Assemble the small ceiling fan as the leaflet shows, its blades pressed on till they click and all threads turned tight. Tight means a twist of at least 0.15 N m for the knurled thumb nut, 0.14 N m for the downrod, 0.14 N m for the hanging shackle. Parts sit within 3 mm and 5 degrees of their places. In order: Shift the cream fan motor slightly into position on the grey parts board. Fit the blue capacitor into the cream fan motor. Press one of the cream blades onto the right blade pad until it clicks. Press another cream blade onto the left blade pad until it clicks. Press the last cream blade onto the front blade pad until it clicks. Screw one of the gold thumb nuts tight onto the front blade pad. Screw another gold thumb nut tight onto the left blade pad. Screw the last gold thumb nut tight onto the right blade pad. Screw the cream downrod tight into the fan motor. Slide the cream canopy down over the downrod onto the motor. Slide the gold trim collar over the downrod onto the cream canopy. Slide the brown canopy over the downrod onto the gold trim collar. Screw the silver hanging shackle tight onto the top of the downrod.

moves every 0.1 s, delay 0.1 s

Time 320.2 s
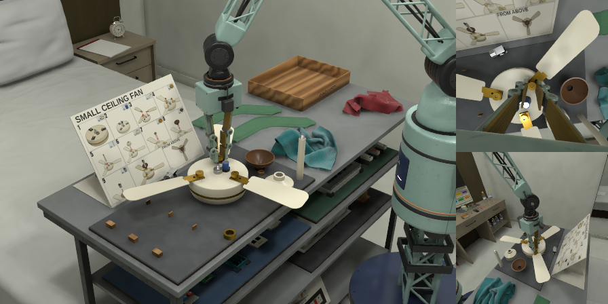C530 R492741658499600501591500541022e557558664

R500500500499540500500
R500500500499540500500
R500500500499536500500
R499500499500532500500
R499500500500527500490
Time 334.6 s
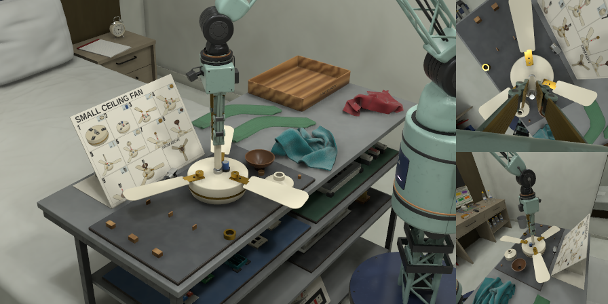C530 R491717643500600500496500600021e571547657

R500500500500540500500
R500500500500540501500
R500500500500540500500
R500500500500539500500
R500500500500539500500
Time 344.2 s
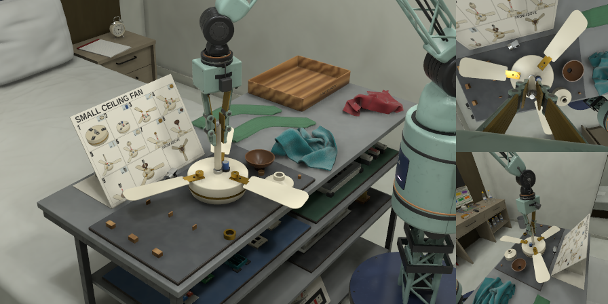C530 R491717643500600501594500535021e571547657

R500500500499540500500
R500500500499540500500
R500500500500540500500
R500500499500540500500
R500500499500541500500
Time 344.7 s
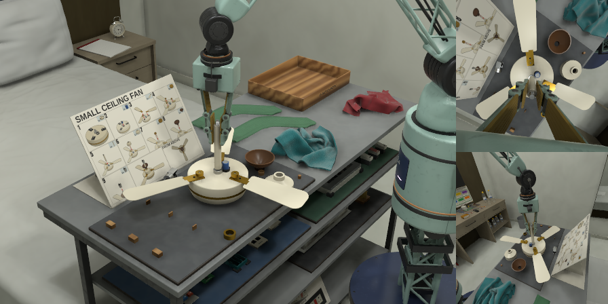C530 R491718643500600500591500459021e571547657

R500500500500541500500
R500500500500540501500
R500500500500538501510
R500500499500524500509
R500500500500509500500
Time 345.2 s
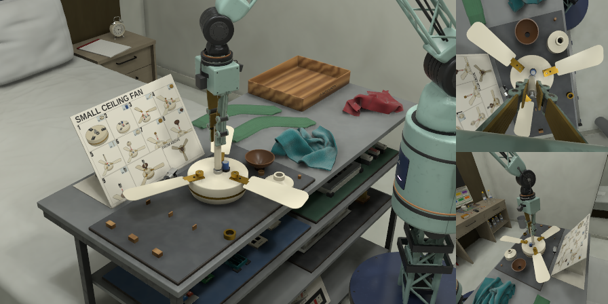C530 R491718643500600500540500408021e571547657

hold
R500500500500497500500
R500500500500484500500
R500500500500468500500
R500500500500460500500
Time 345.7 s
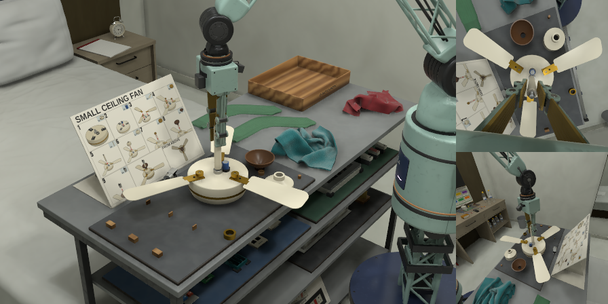C530 R491718643500600500552500415030e571547657

R500500500500460500500
R500500500500460500500
R500500500500460500500
R500501500500460500500
R500500500500460500500
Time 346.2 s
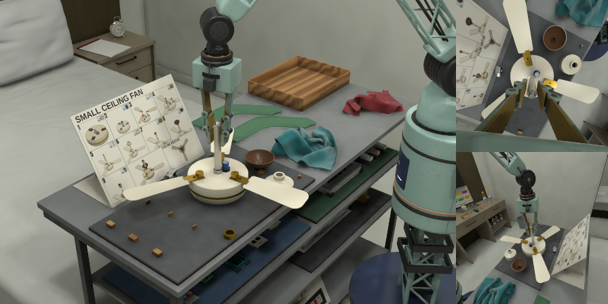C530 R491718643500600500599500483030e571547657

R500500500500460500500
R500500500500460500500
R500500500500459500500
R500500500500460500500
R500500500500460499500
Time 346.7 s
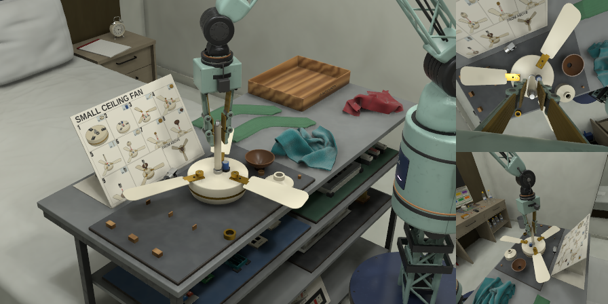C530 R491718643500600500586500551030e571547657

R500500500500460499500
R500500500500460500500
R500500500500460500500
R500500500500460500500
R500500500500460500500
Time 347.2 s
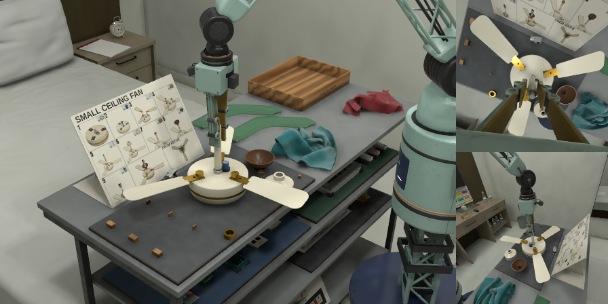C530 R491718643500600500526500597030e571547657

R500500500500460500500
R500500500500460500500
R500500500500460500500
R500500500500460500500
R500500500500460500500
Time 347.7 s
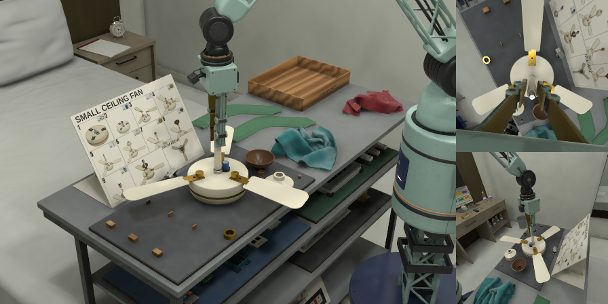C530 R491718643500600500451500587030e571547657

R500500500500460500500
R500500500500460500500
R500500500500460500500
R500500500500460500500
R500500500500460500500
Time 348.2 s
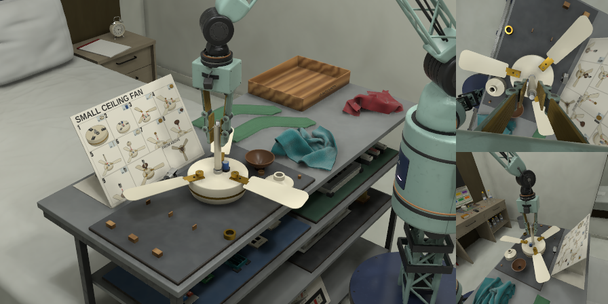C530 R491718643500600500404500528030e571547657

R500500500500460500500
R500500500500460500500
R500500500500460500500
R500500500500460500500
R500500500500460500500
